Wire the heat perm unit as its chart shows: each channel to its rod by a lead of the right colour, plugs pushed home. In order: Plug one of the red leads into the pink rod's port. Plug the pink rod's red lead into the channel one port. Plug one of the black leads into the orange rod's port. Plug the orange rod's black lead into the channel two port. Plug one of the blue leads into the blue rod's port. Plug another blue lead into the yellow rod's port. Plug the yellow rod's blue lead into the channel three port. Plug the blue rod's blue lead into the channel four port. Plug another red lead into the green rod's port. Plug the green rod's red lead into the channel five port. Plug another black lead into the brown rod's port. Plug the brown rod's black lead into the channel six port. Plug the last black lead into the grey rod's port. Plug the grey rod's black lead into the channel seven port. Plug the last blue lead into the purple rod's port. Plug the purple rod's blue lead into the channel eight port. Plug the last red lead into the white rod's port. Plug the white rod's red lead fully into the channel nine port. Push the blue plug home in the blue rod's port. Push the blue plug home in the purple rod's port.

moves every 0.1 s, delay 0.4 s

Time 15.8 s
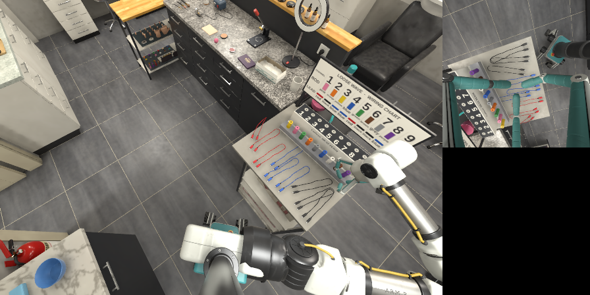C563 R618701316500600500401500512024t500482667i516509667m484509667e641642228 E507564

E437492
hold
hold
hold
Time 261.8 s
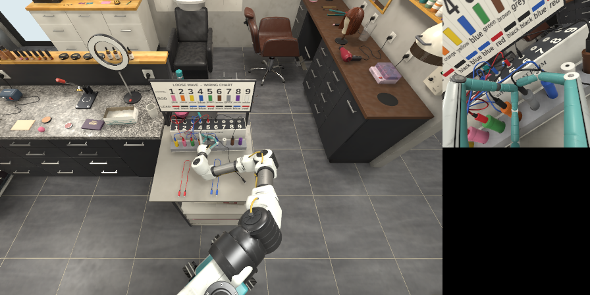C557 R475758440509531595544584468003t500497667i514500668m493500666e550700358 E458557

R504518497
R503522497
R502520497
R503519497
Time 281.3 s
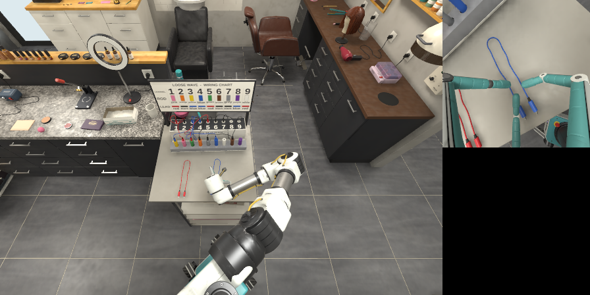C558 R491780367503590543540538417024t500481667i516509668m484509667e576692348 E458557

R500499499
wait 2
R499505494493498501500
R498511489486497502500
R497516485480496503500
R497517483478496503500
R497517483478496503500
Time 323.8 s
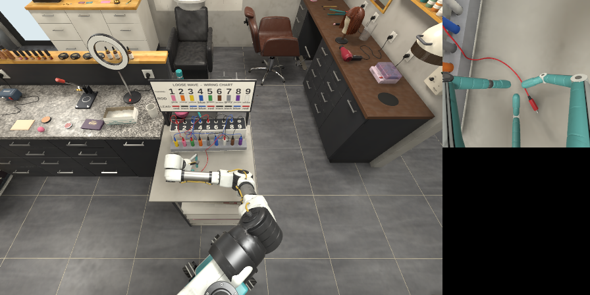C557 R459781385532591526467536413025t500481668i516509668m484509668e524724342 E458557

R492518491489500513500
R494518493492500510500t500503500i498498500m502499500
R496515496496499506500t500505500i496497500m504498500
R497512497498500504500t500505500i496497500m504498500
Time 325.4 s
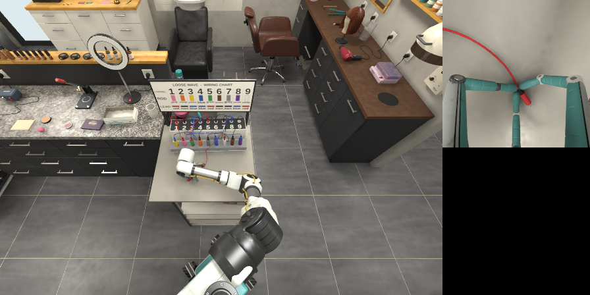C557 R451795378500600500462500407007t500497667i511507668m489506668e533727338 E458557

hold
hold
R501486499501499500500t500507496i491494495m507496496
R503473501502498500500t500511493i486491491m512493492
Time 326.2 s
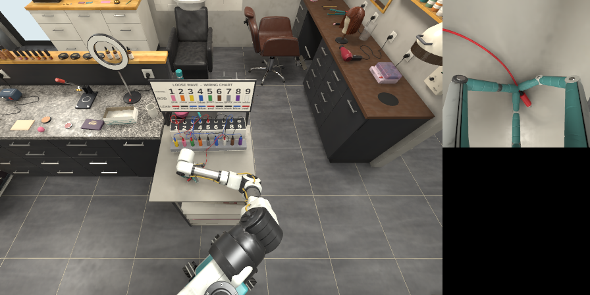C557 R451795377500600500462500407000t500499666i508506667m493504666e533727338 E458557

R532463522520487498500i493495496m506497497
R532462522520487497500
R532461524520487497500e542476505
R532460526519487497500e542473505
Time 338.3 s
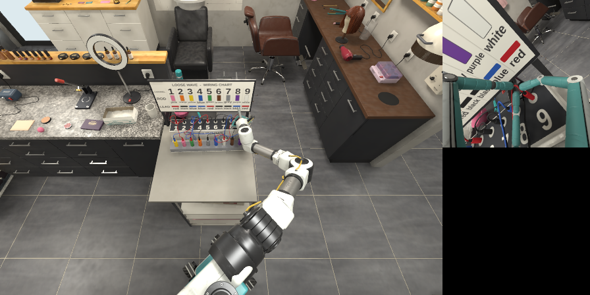C558 R528749477494540592524590463018t500484667i512509667m487508667e584692341 E458557

hold
R500498497
hold
hold
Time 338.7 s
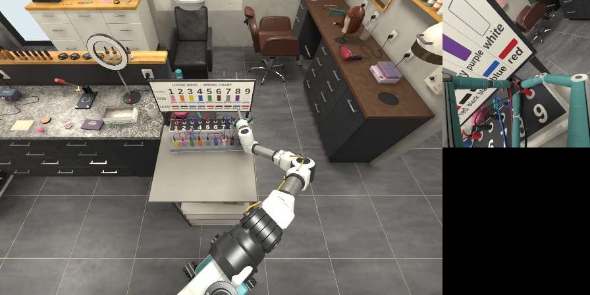C558 R528749474494541591524589462025t500481667i516509667m484509667e586690340 E458557

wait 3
R501498498
hold
hold
R500498499
hold
hold
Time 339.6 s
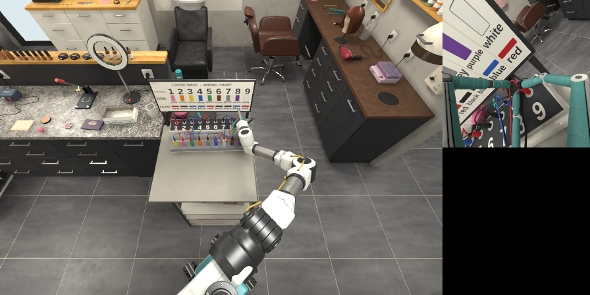C558 R528749473494541591523589462025t500481667i516509667m484509667e586689340 E458557

R498503499500499498500
R497507501500499497500
R496508504501498496500
R496506508
R497503509501499498500
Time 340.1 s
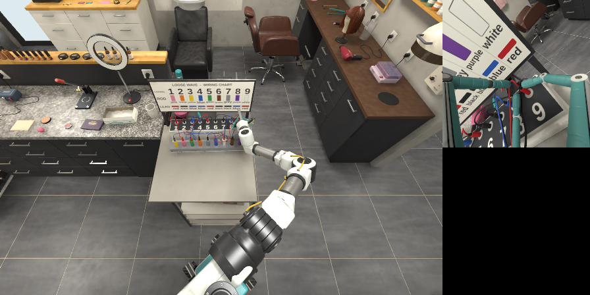C558 R528749473494541591523589462025t500481667i516509667m484509667e586689340 E458557

R498500509
hold
hold
R500498499
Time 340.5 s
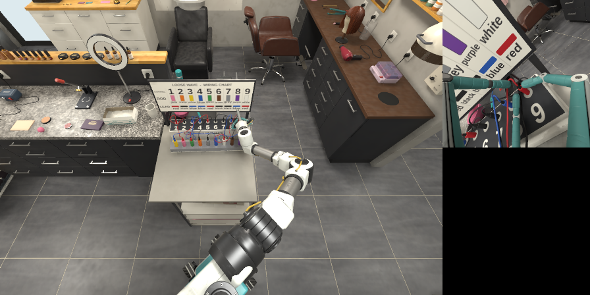C558 R527752475494540591527589463025t500481667i516509667m484509667e584693340 E458557

Rt500503500i498499500m502499500
Rt500505500i496498500m504498500
Rt500505500i496498500m504498500
Rt500505500i496498500m504498500
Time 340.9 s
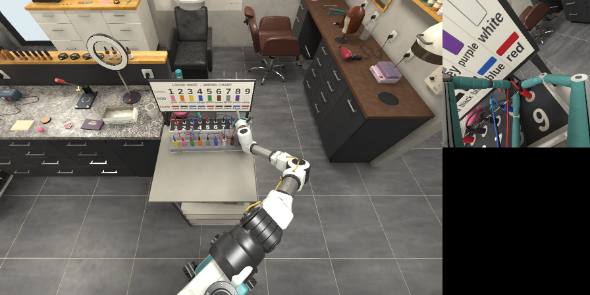C558 R527753478494540591528588463025t500481667i516509667m484509667e582695341 E458557

Rt500505500i496497500m504497500
Rt500505500i496497500m504497500
Rt500505500i501500500m504498500
Rt500505500i501501500m504498500
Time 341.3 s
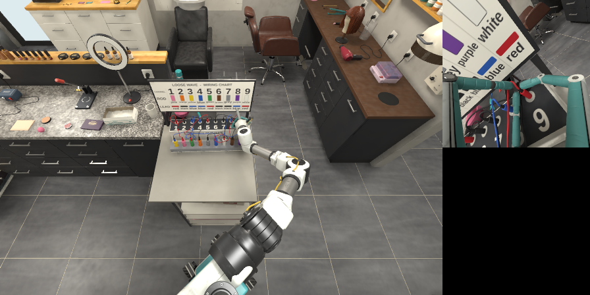C558 R527753478494540591528588463015t500487667i512507667m488507667e582695341 E458557

Rt500505500m504498500
Rt500505500m504498500
Rt500506500m501499500
Rt500506499m500500499
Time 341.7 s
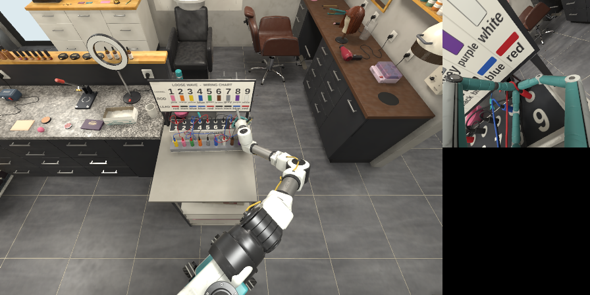C558 R527753478494540591528588463006t500493668i510506668m493504667e582695341 E458557

R501498498t500503497i496498498m504497497
Rt500505495i493496496m508494495
R502498498t500504497i494497498m507495497
R501497499500500500500t500504498i496498498m506495497
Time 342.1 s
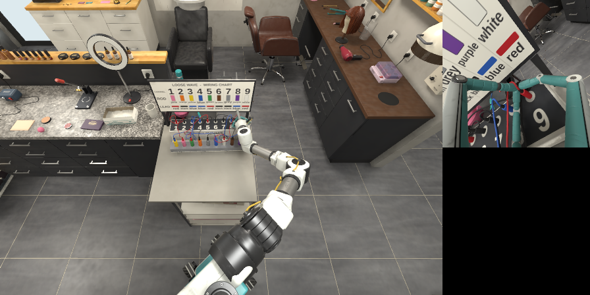C558 R527753478494540591528588463003t500497669i511506668m494504669e582695341 E458557

Ri495498498
R501497499t500505497m507495496
Rt500504497i496498498m506495496
hold
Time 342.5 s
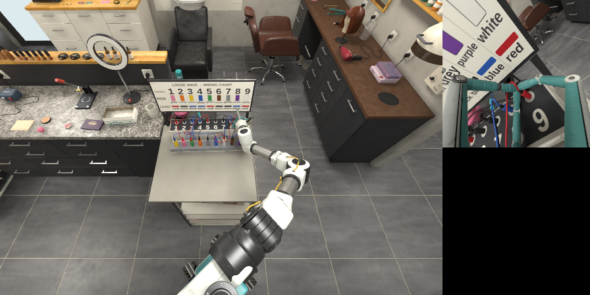C558 R527753478494540591528588463000t500498668i509505667m495504668e582694341 E458557

Rt500503498i497499499m505496497
hold
hold
hold
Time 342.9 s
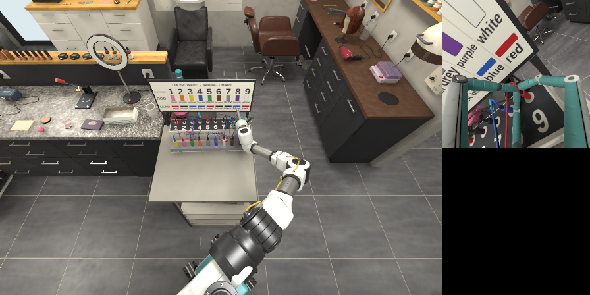C558 R528753478494540591528588463000t500498668i508505667m495504668e582694341 E458557

Rt500501499i498499499m504497498
Rt500494499i502501499m498500498
Rt500486500i507504500m491504499
Rt500485500i508505501m489506500
Rt500487501m491505501
Rt500490501
Rt500492502i501500500m499501500
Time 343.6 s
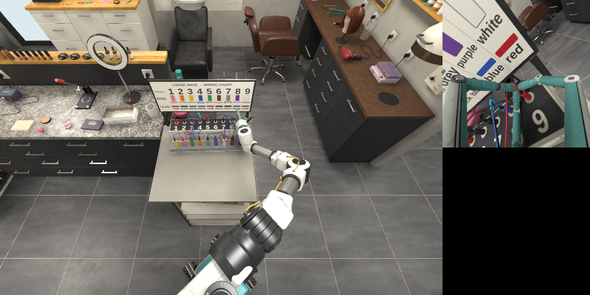C558 R528753478494540591528588463002t500496667i509505667m494504668e582694341 E458557

Rt500493502
Rt500493502
hold
Rt500493503
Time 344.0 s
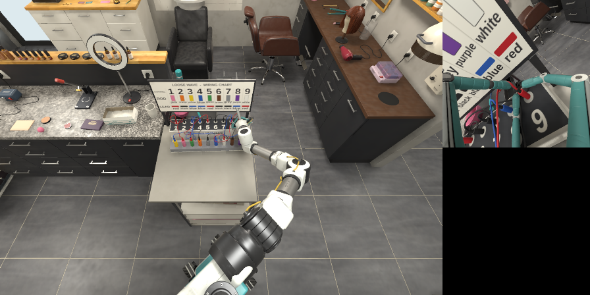C558 R528753478494540591528588463025t500483666i516510668m483510668e582694341 E458557

hold
Rt500493503
R500495497t500493503
R500496496
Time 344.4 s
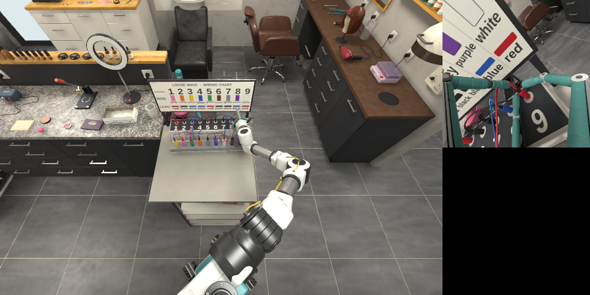C558 R528753478494540591528588463026t500481666i517510668m483510668e582694341 E458557

R500496495t500493503
R500496495t500503501i495498500m504498500
Rt500504501
R500496496t500505500i495497500m504497500
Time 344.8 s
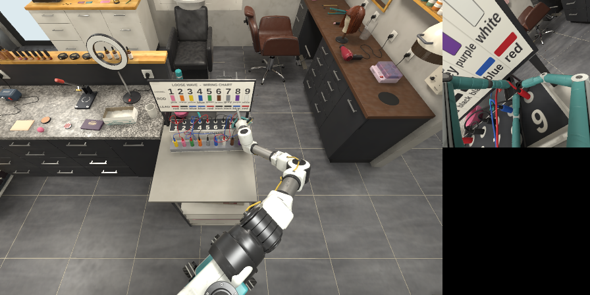C558 R527753477494540591528589463026t500481667i517510668m483510668e582694340 E458557

Rt500505500i496497500m504497500
Rt500505500i496497500m504498500
Rt500505500i495497500m505498500
Rt500505500i495497500m504498500
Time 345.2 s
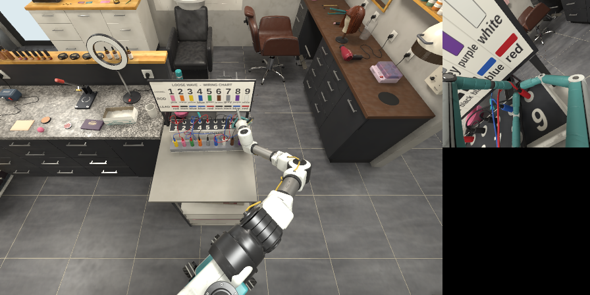C558 R527752477494540591528589463017t500486667i513508668m487508668e583694340 E458557

Rt500505500i500500499m504497500
Rt500506499m500500499
Rt500502499i497499499m502500499
Rt500503497i493497497m504498497
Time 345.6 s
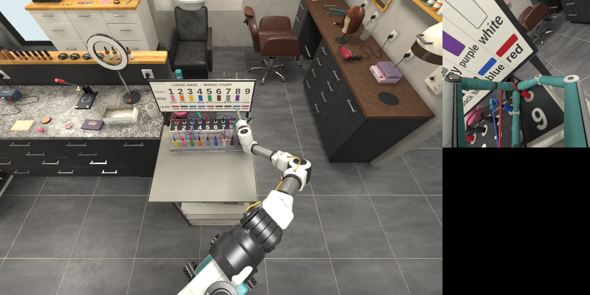C558 R528752477494540591528588463006t500491668i508504668m491505668e583693341 E458557

Rt500505496i490495496m507496496
R500499498m507497496
Rt500504498i493497497m506498498
hold
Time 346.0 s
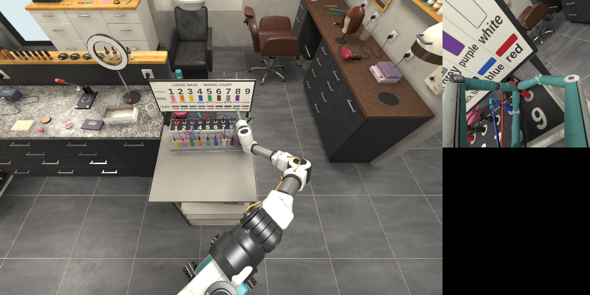C558 R528752477494541591528588463003t500494668i509504668m492504667e583693341 E458557

R500499498t500507495i489495494m509496495
R500500498500501501500t500512492i484492490m514493491
R500504498t500512491i483491489m515493490
R500510498t500513491i482491489m516493490
R500514498
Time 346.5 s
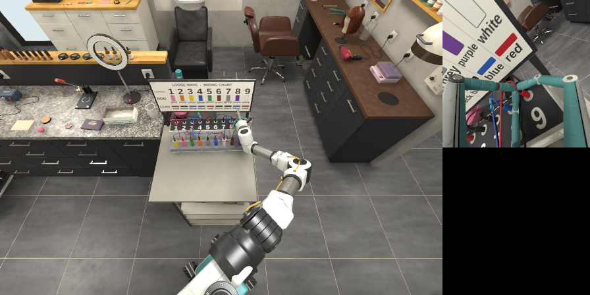C558 R528753477494541591528588463002t500495667i508503667m493502667e583693341 E458557

R500515498i482491490
R500514498
hold
R500511498
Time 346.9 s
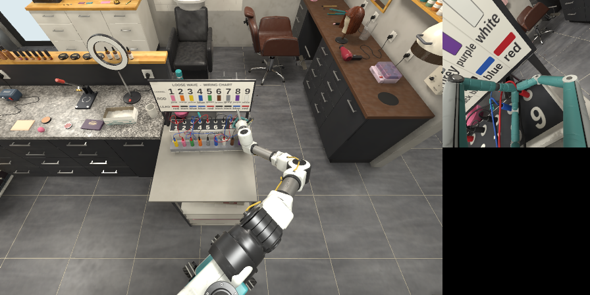C557 R528753478494540591527589462000t500495666i507503666m494500666e583694342 E458557

R500508498
R500505499
R499502499
R499501499
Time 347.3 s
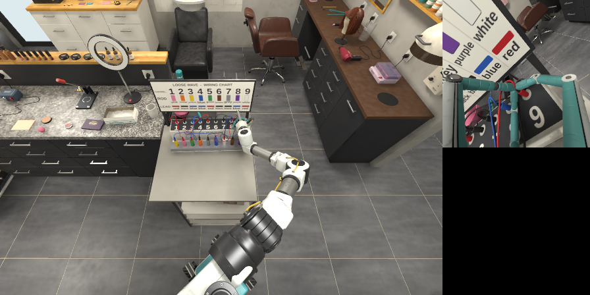C557 R529754479494541591527589462001t500493666i508501666m494499666e582696343 E458557

hold
hold
hold
R500500499t500512493i485494492m513497492
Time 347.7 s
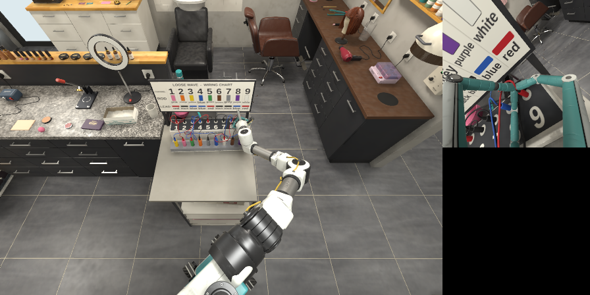C557 R529754478494541591527588462001t500493666i507501666m494499666e583695343 E458557

R500499499t500500497i496500497m502503497
Rt500487501i509508501m489510501
R500498499t500482502i513511502m485512502
Rt500483502i514511502m485512503
R500495498t500490501i507505501m490508502
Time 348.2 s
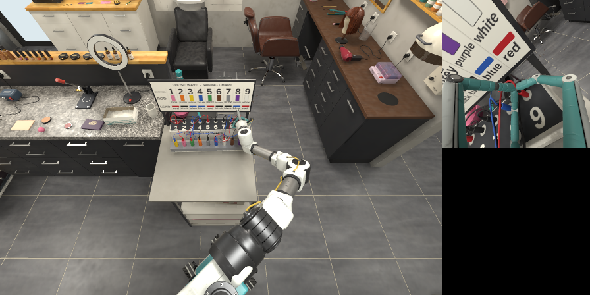C557 R528754478494541591527588462000t500494666i507502666m494499666e583695342 E458557

R499495497i502501500m492508502
R499495497t500495502m494508502
R499494497t500495502i499499500
R499494496m496507502
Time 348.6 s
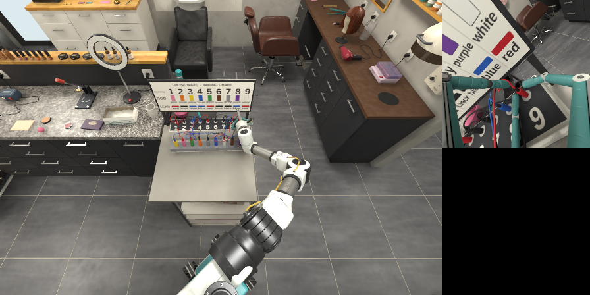C558 R528754477494541591527588462029t500479666i520512667m482508666e583694341 E458557

Rt500495502
Rm497506502
Rm498505502
Rt500494502
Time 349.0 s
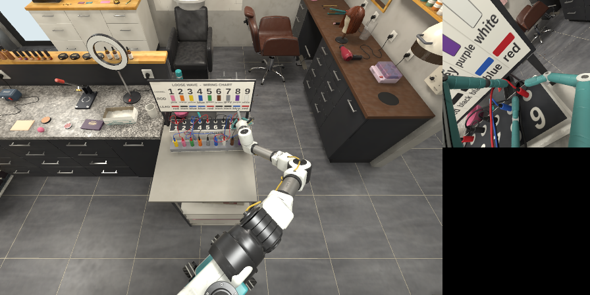C558 R528753477494541591527588462037t500476667i522513667m478511667e583693341 E458557

Rm499504501
R500497497t500499501i499499500m501501500
R501497495t500501500m502499499
R501497492t500503498i495497498m505497497
R502498490t500506497i492496496m508495496
R503498488i493496497m508496497e505500495
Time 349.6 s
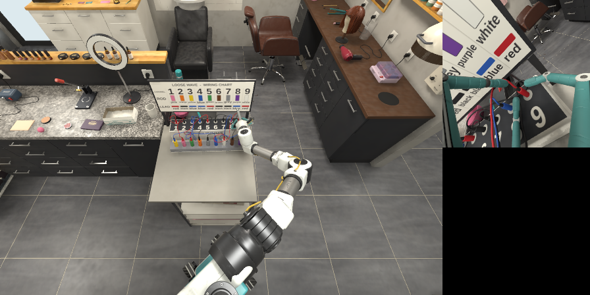C558 R528753476494541591527589462037t500476667i521512667m477513668e583693340 E458557

R505497487t500505499i495497498m506497498
R506495486t500496503i504502503m497502503
R508492487t500495504i506503504m495503505
R507492487i505503503m494503504
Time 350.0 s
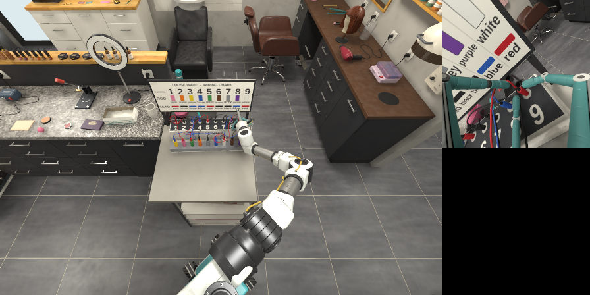C558 R528752475494541591527589462026t500481665i516509665m482510665e584692340 E458557

R505493490m496501502
Rm498501501
hold
hold
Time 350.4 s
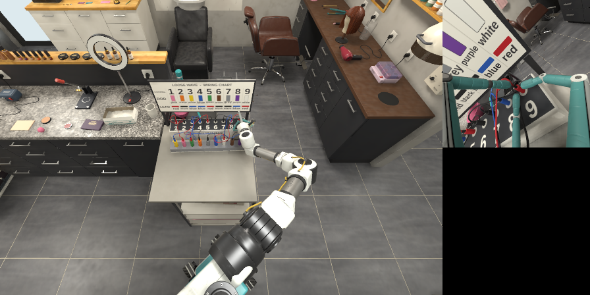C558 R530752471494541591527589462026t500480667i516509666m484510667e588689339 E458557

R496501501499500500500t500503499i498499500m503498499
R493503503t500502499m503498498
R489505506498499499500t500504498i495497498m506497496
R489505507498499499500t500500501i500500501m501500499
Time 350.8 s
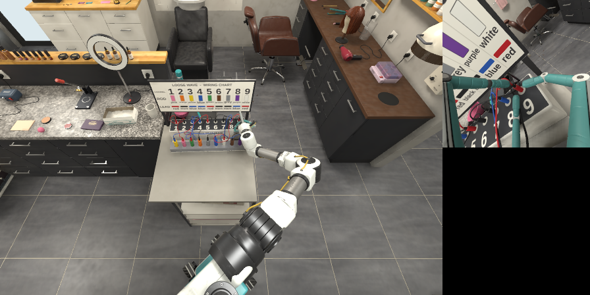C558 R531751469494541591527589462030t500479668i518510667m480511669e590686338 E458557

R491504510498499499500t500502499i498499499m503499499
R494503511t500501501i500500501m500500502
R497500512t500502499i498499499m502499500
R498500509t500500501i500500501m500500501
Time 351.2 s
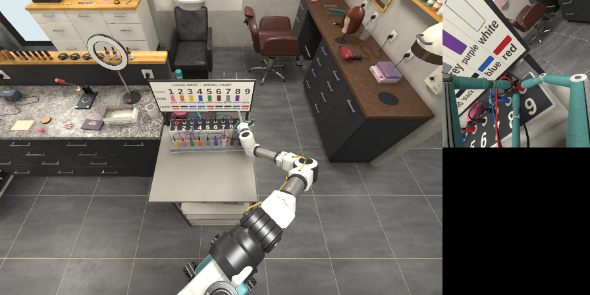C558 R529752471494542590528588461021t500483666i514508666m485509666e588689339 E458557

R499498506
hold
hold
Rt500503500i498499500m502498500
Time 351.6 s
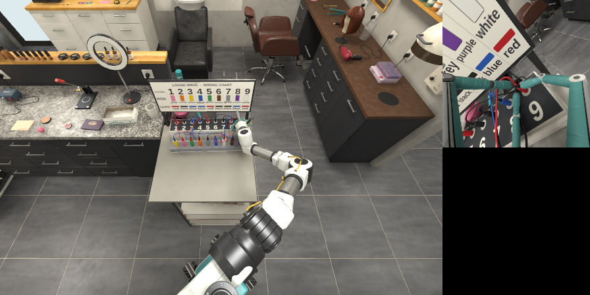C558 R527754475494544590529587460019t500484667i513508667m486508667e584692341 E458557

Rt500505500i496497500m504497500
Rt500505500i496497500m504497500
Rt500505500i496497500m504498500
Rt500505500i500500499m504498500
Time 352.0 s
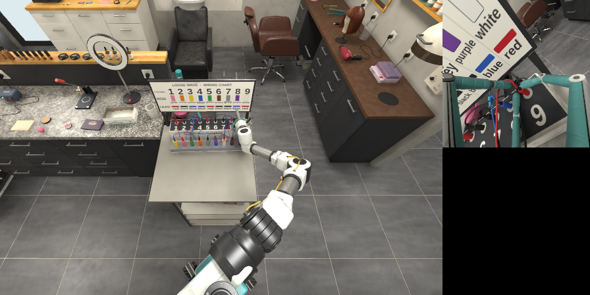C558 R527754476494544590529587460020t500484668i514508668m486508667e583693341 E458557

Rt500505500i500501500m500501500
R500498498t500506500m499501500
Rt500506499
Rt500506499
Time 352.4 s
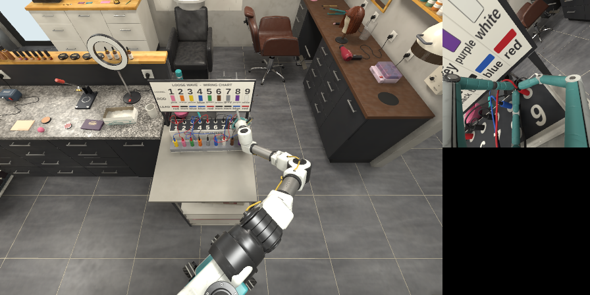C558 R527754476494544590528587460009t500490668i510505668m491505668e583693341 E458557

Rt500503498i497498498m503498499
Rt500504496i493496496m506497497
Rt500507495i490494495m509495496
hold
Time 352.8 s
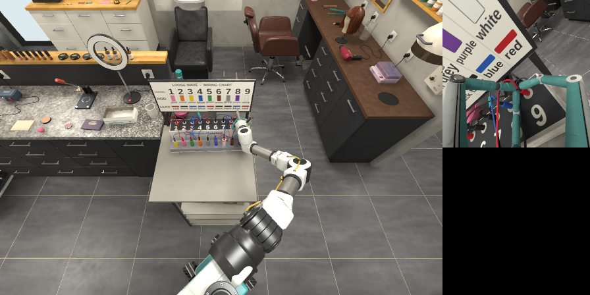C558 R527754476494544590529587460007t500495668i511507668m490505668e583693341 E458557

R500499498i492495496
hold
R501499498
hold
hold
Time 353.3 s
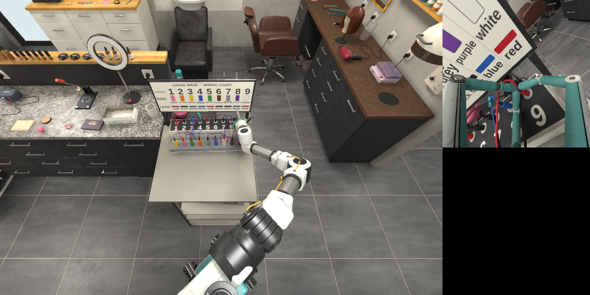C558 R527754476494544590529587460002t500496667i509506667m494503666e583693342 E458557

R501499499
hold
hold
hold
R501499500t500510494i488493493m510495494
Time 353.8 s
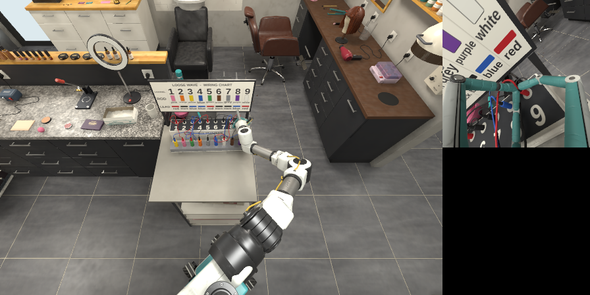C558 R527754476494544590529587460002t500496667i509506667m494503666e583693342 E458557

R501498501t500514490i484490489m514492490
R501497501i483490489
R500497501
R500496501t500512493i486491491m512493492
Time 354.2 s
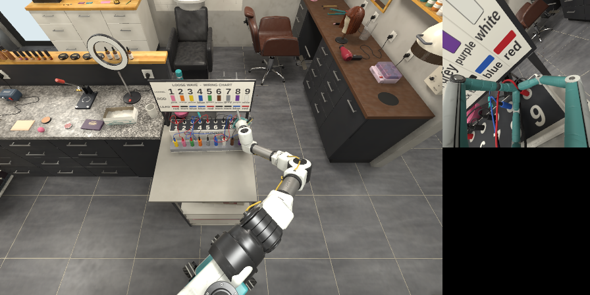C558 R528754476494544590529587460002t500496667i509506667m494503666e583693342 E458557

R499495500t500509495i489492494m509495495
R500494499
R501493498
R501493498t500510494i487491492m511493493
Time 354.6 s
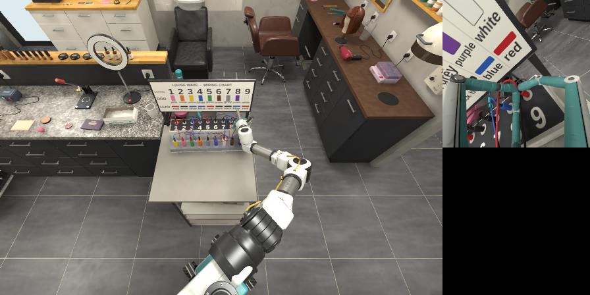C558 R528754477494544590529587460000t500497666i508506666m495503666e583693342 E458557

Rt500512492i486490490m513492491
Rt500513491i484489489m515491490
hold
Rt500512492
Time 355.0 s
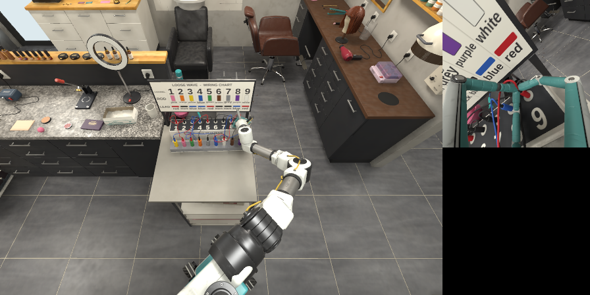C558 R528753477494544590529587460000t500498666i508507667m494504666e583693341 E458557

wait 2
R500497498t500509493i487489491m513492492
R499500498t500496498i497495496m502498497
Rt500483501i509502500m490505501
Rt500481502i512505501m486508502
R500497497t500481502i513506502m487508503
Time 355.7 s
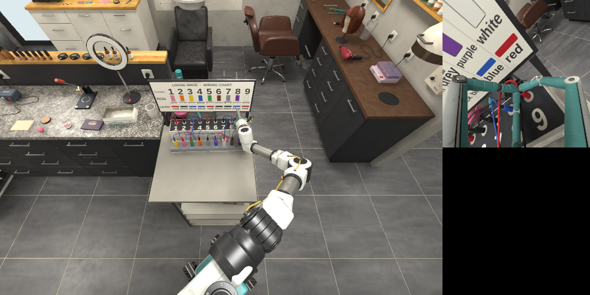C558 R528753477494543590528587460000t500499666i507507666m494504666e583692341 E458557

Rt500488501i506503501
R501496498t500491501m498501500
R501494496t500496502m501500500
R501493493t500501500i497498499m504498498
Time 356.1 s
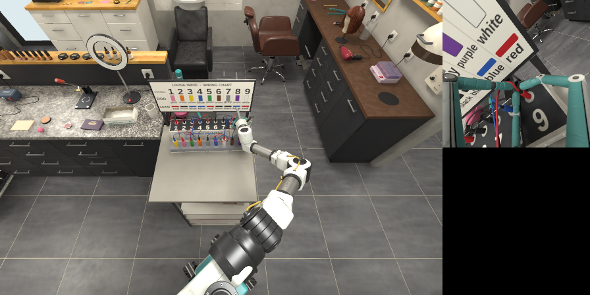C558 R527753477494543590528587460020t500485666i515509666m486508666e582693341 E458557

R501494491t500500501i498499500m502499500
R502495489t500499501i499500500
R503495488t500501500i497498499m503498499
R504493487t500500501i498499500m501499500
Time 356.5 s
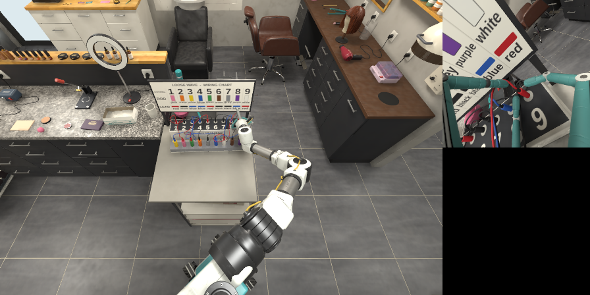C558 R528753477494543590528587460034t500477666i521512667m480512668e583693341 E458557

R506492487t500500501m502499500
R508490486m499500501
R508489486
R505490489t500497501
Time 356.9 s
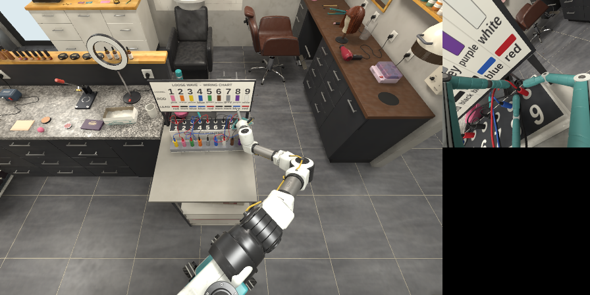C558 R528752474494543590529587460028t500481666i518511667m483510667e585690340 E458557

Rt500496501
R500494495
R500494496t500495501
hold
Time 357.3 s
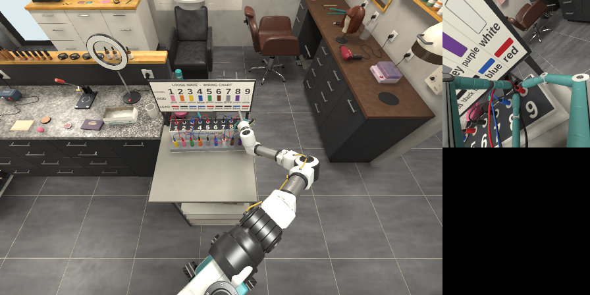C558 R530751470494544590529587460024t500483667i517510667m483509667e589685339 E458557

Rt500494501m500501500
Rt500498500
Rt500502500
hold
